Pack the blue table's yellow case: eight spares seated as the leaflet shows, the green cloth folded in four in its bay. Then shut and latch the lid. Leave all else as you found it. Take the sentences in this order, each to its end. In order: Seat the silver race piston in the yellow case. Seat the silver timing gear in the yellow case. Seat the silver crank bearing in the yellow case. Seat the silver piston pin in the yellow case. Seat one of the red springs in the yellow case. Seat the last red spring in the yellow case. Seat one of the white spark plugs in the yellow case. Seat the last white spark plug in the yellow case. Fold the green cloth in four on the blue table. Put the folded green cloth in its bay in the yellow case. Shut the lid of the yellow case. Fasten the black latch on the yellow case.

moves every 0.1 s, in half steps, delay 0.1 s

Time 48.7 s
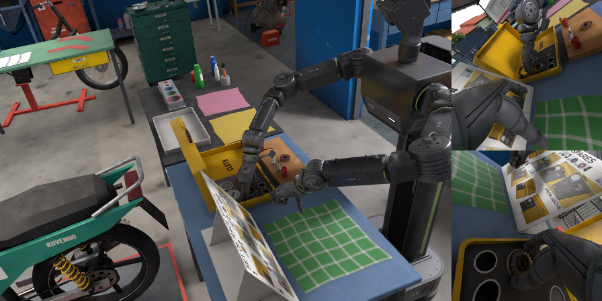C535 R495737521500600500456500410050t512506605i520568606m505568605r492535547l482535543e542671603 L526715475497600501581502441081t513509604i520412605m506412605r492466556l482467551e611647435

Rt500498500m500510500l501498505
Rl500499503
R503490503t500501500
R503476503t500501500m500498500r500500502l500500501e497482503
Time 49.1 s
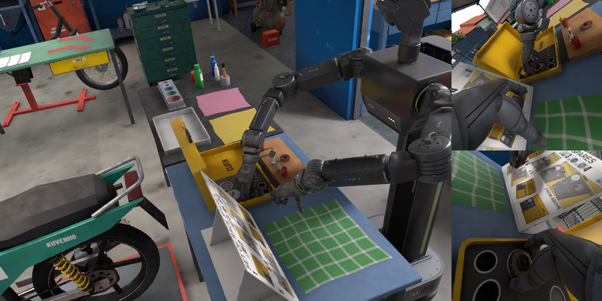C535 R495737520500600500456500410061t512503605i520574606m505579605r492534552l482534547e542671603 L526715475497600501581502441081t513509604i520412605m506412605r492466556l482467551e611647435

R512456515t500504500i500498500m500495500r500500504l501499503
R528436530
R547432555m500495500
R566442578t501506500i500498500r499500500
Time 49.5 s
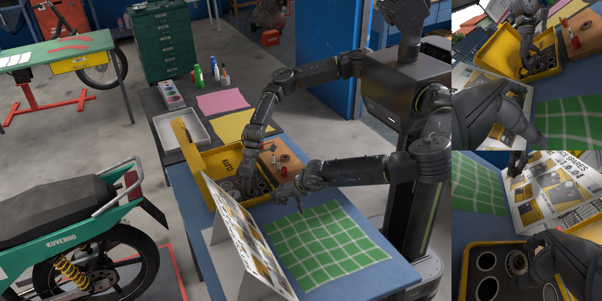C535 R497730523500600500456499410055t512506605i520573606m505575605r492534555l482533550e542667606 L526715475497600501581502441081t513509604i520412605m506412605r492466556l482467551e611647435

R579458597t501500500i500499500
R586470605t501507500i500497500m500496500r500500499
R589476607t500498500i500500499m500499500r501500500e541474617
R591478606i500501500e552480615
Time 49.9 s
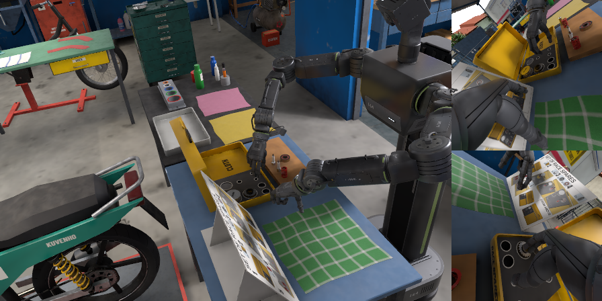C535 R509723538499600499456499410048t513510605i520571606m505571605r492534555l482533550e544662625 L526715475497600501581502441081t513509604i520412605m506412605r492466556l482467551e611647435

R591478608m500502500e560482610
R591478608i500501500m500501500r499500500e568482608
R588484605e574484601
R585494602502500499500e580494593
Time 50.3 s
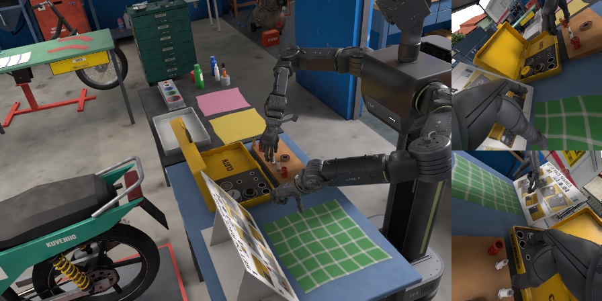C535 R523720555499600499456499410052t513507605i520572605m505572605r492534555l483533550e554658644 L526715475497600501581502441081t513509604i520412605m506412605r492466556l482467551e611647435

R573514587e571498575
R558544568e553508549
R539560544e530516523
R521562524
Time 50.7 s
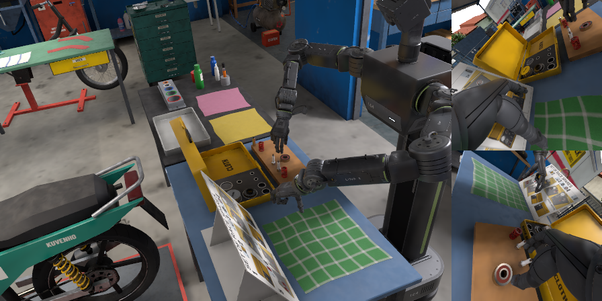C535 R534723569499600500455499410052t513507605i520572605m505572605r491534555l482533550e566658657 L526715475497600501581502441081t513509604i520412605m506412605r492466556l482467551e611648435

R510548511
hold
R504510501
hold
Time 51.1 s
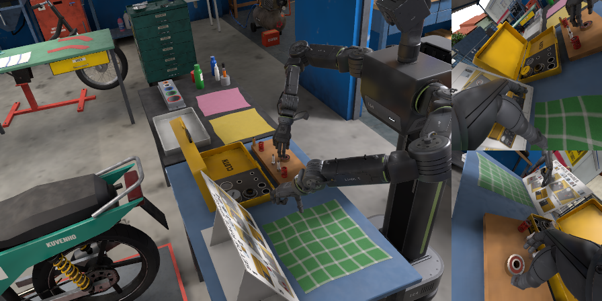C535 R536730571500600500456500410052t513507605i520572605m505572605r491534555l482533550e567660658 L526715475497600501581502441081t513509604i520412605m506412605r492466556l482467551e611647435

hold
hold
R500512500
R500524500
R500534500501498497500
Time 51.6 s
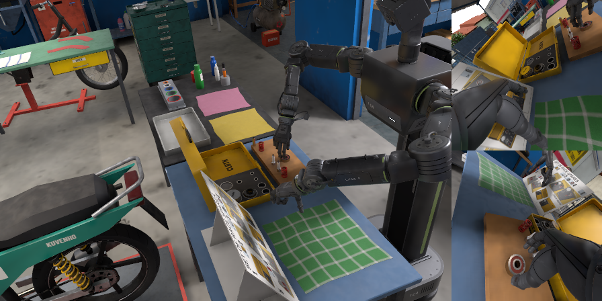C535 R536731571500600500456500410052t513507605i520572605m505572605r491534555l482533550e567660658 L526715475497600501581502441081t513509604i520412605m506412605r492466556l482467551e611647435

R502534499
R502524499
R504512499500500500500
hold
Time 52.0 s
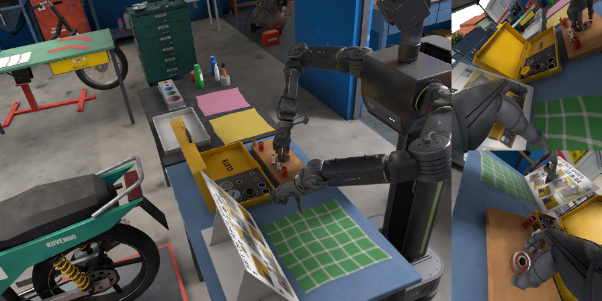C535 R536736571501600501456501410052t513507605i520572605m505572605r491534555l482533550e566662657 L526715475497600501581502441081t513509604i520412605m506412605r492466556l482467551e611647435

hold
hold
Rt500502500i500497500m500497500
Rt500505500i500494500m500495500
Rm500495500
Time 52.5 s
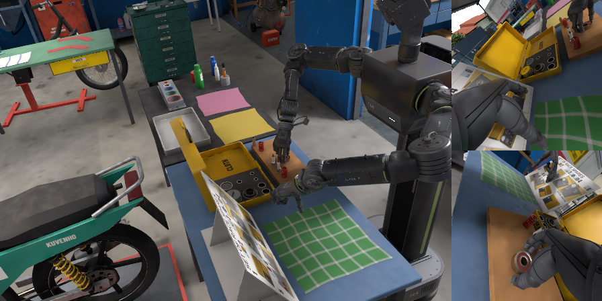C535 R536737571501600500456501410050t513508605i520571605m505571605r491534555l482533550e566663657 L526715475497600501581502441081t513509604i520412605m506412605r492466556l482467551e611647435

Rt500504500i500495500m500495500
Rt500504500i500495500m500495500
Rt500504500i500495500m500495500
Rt500504500i500495500m500495500
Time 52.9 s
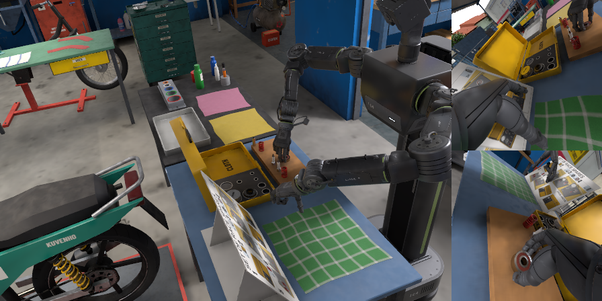C535 R536737571501600500456501410039t513513605i520564605m505565605r491534555l482533550e566663657 L526715475497600501581502441081t513509604i520412605m506412605r492466556l482467551e611647435

Rt500501500i500500501m500499500
Rt500511498i500496499m500495498r500500499l500500499
Rt501521495i499491498m500491497r500500497l500500498
Rt502528492i499487496m500487495
Rt502526493i499488497l501500498
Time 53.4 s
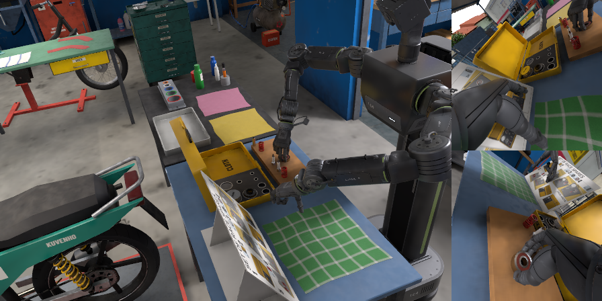C535 R536737571501600500456501410035t513515604i520562605m505563605r491534554l482533549e566663657 L526715475497600501581502441081t513509604i520412605m506412605r492466556l482467551e611647435

Rt502527492i498486497m499485495r500500498l501500498
Rr500500498
Rr500500498l500500498
hold
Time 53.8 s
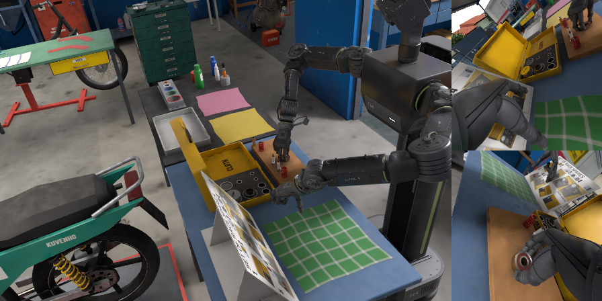C535 R536737571501600500456501410034t513515604i520562605m505563605r492534551l483533547e566663657 L526715475497600501581502441081t513509604i520412605m506412605r492466556l482467551e611647435

Rr500500498l500500498
R503490501
R503476501
R500450500r500501498l500501499
R499422498
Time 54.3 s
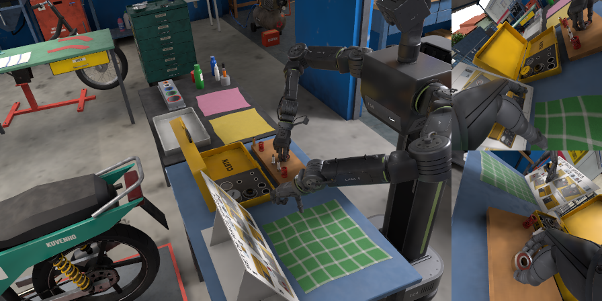C535 R536736571501600500456501410034t513515604i519562605m505563605r492533549l482533544e566662657 L526715475497600501581502441081t513509604i520412605m506412605r492466556l482467551e611647435

R486404490
R465402479
R435426461
R411466447r500501499l500501499e436488438
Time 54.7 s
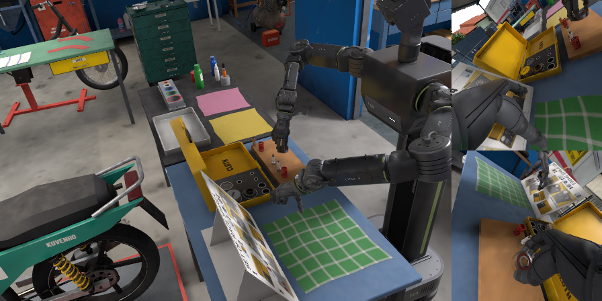C535 R533722570500600500456500410034t513515604i519562605m505563605r492534548l482534544e567658658 L526715475497600501581502441081t513509604i520412605m506412605r492466556l482467551e611647435

R396500439
R388520436
R386528436
R386532436
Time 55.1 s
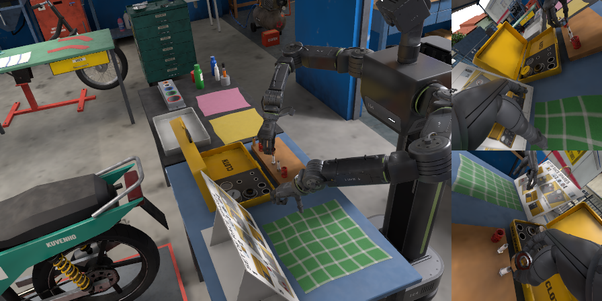C535 R518719561501600501456501410034t513515604i519562605m505563605r492535547l482535543e556657648 L526715475497600501581502441081t513509604i520412605m506412605r492466556l482467551e611648435

R386532436
R386532436e450528388
R386534436e455530378
R386534436
